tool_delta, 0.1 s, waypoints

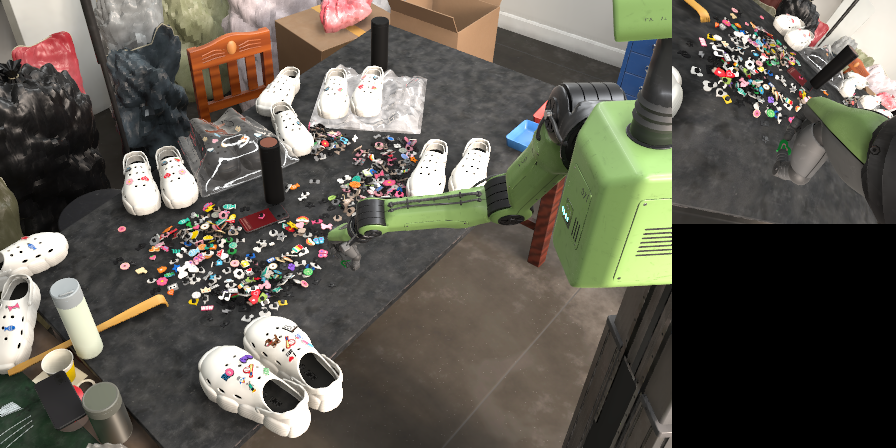R -10 1195 1180, 9 99 -5, -63 9 77, 8, tips 17 30 107, 18 62 108, 6 43 69, -10 41 61. Camera 1301, -2 67 74, 100 3 0

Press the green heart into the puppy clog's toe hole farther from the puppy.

R578493490506500484497t500502498i500498499m500500500r500500500
